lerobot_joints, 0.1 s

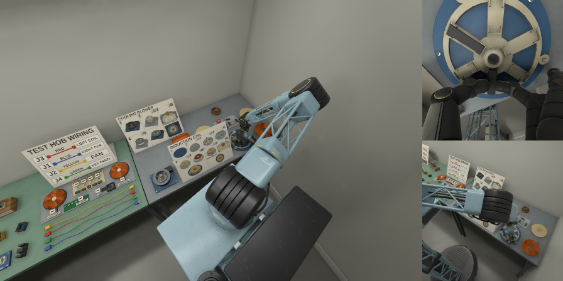R joints 84 81 35 96 97 -37 -45, 391 -522 22, -4 0 -100, -67 -75 3, 7, tips 0 -17 159, 30 114 166, 0 14 160, -30 114 165. Torso joints 852. Base. Camera -6 155 1132, 43 -38 -82, -67 -75 0
{"j1.pos": 84.3, "j2.pos": 80.8, "j3.pos": 34.7, "j4.pos": 96.2, "j5.pos": 97.1, "j6.pos": -36.7, "j7.pos": -44.9, "grip.pos": 5, "thumb_x.pos": 0.0, "thumb_y.pos": -17.1, "thumb_z.pos": 158.5, "index_x.pos": 30.3, "index_y.pos": 114.0, "index_z.pos": 165.5, "middle_x.pos": 0.0, "middle_y.pos": 13.7, "middle_z.pos": 160.1, "ring_x.pos": -30.3, "ring_y.pos": 113.9, "ring_z.pos": 165.1, "t1.pos": 851.7, "forward.pos": 0.0, "left.pos": 0.0, "turn_left.pos": 0.0}

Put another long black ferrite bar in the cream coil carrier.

{"j1.pos": 84.2, "j2.pos": 80.9, "j3.pos": 34.6, "j4.pos": 96.2, "j5.pos": 97.0, "j6.pos": -36.5, "j7.pos": -44.6, "grip.pos": 2, "thumb_x.pos": 0.0, "thumb_y.pos": -15.4, "thumb_z.pos": 157.5, "index_x.pos": 30.3, "index_y.pos": 114.2, "index_z.pos": 165.3, "middle_x.pos": 0.0, "middle_y.pos": 11.4, "middle_z.pos": 159.0, "ring_x.pos": -30.3, "ring_y.pos": 114.1, "ring_z.pos": 164.9, "t1.pos": 851.6, "forward.pos": -0.1, "left.pos": 0.0, "turn_left.pos": 0.0}
